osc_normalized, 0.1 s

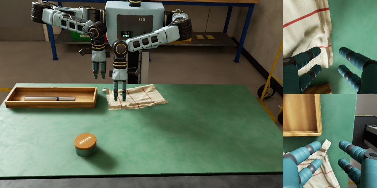R 368 -174 100, 0 0 -100, -100 1 0, 29, tips 18 -23 131, 19 23 131, -19 23 131, -19 -23 131. L 504 -74 59, 29 0 -96, 96 1 29, 30, tips 19 23 131, 19 -23 131, -19 -24 131, -19 23 131. Base. Camera 1448 -41 706, -83 6 -56, 4 100 4

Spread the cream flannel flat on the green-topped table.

[0.060, 0.036, -0.004, 0.000, 0.000, 0.000, 0.48, 0.000, 0.000, 0.000, 0.000, 0.000, 0.000, 0.000, 0.000, 0.000, 0.000, 0.000, 0.000, -0.014, 0.105, 0.016, -0.008, 0.035, 0.030, 0.46, 0.000, 0.000, 0.000, 0.000, 0.000, 0.000, 0.000, 0.000, 0.000, 0.000, 0.000, 0.000, 0.000, 0.000, 0.000]
